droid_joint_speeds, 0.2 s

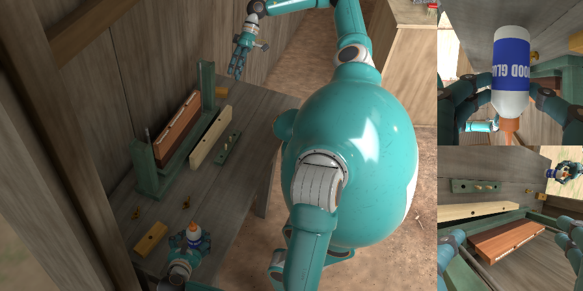R joints 74 93 -63 111 -39 59 102, 413 -216 264, 1 73 -68, -14 68 72, 110, tips 0 -64 145, 12 63 147, -12 63 147. L joints -3 36 29 106 104 -97 -165, 305 332 101, 22 -86 -46, 97 26 -1, 38, tips 0 28 146, 12 -27 146, -12 -27 146. Torso joints 470. Base. Camera -11 824 1162, 28 -60 -75, -91 -42 0

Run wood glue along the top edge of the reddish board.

[0.00, 0.00, 0.00, 0.00, 0.00, 0.00, 0.00, 0.13, 0.000, 0.000, 0.000, 0.000, 0.000, 0.000, 0.000, 0.000, 0.000, -0.02, -0.06, -0.06, -0.14, -0.13, 0.02, -0.29, 0.81, 0.000, 0.000, 0.000, 0.000, 0.000, 0.000, 0.000, 0.000, 0.000, 0.000, 0.000, 0.000, 0.00]
